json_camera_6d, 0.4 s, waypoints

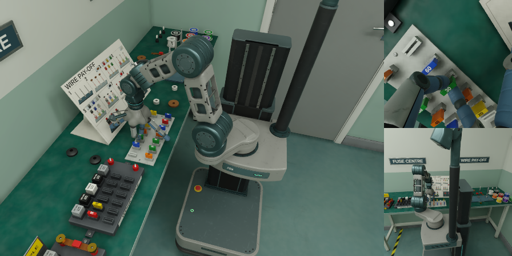R -221 28 1132, -5 71 70, 25 -67 70, 3, tips 0 -10 158, 123 0 139, 0 12 158, -124 0 139. Base. Camera 869, 5 -71 -70
{"arm": {"position": [-0.221, 0.028, 1.132], "rotation": [-0.968, -0.203, 0.146, 0.246, -0.669, 0.701], "gripper": 0.003, "thumb": [0.000, -0.010, 0.158], "index": [0.123, 0.000, 0.139], "middle": [0.000, 0.012, 0.158], "ring": [-0.124, 0.000, 0.139]}, "base": [0.000, 0.000, 0.000]}

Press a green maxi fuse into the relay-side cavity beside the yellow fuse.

{"arm": {"position": [-0.234, 0.023, 1.053], "rotation": [-0.968, -0.205, 0.144, 0.246, -0.669, 0.701], "gripper": 0.000, "thumb": [0.000, 0.015, 0.139], "index": [0.113, 0.000, 0.148], "middle": [0.000, -0.027, 0.125], "ring": [-0.113, 0.000, 0.148]}, "base": [0.000, 0.000, 0.000]}
